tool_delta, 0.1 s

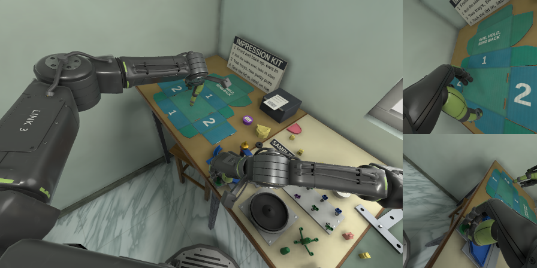R 58 522 245, -1 100 0, -66 -1 75, 0, tips 12 40 123, 25 60 126, 6 50 120, -10 43 56, -22 42 51. L -28 455 574, -24 97 7, -22 2 -97, 63, tips 15 -8 125, 24 -86 126, 7 -86 125, -10 -40 66, -22 -40 59. Base. Camera 561, 0 77 64, 100 0 0

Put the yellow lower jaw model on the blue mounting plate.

R498499510501500500500t506527486i496482493m500497498r500500500l500500500 L500500500500500500499t500500500i500500500m500500500r500500499l500500500 B500500500
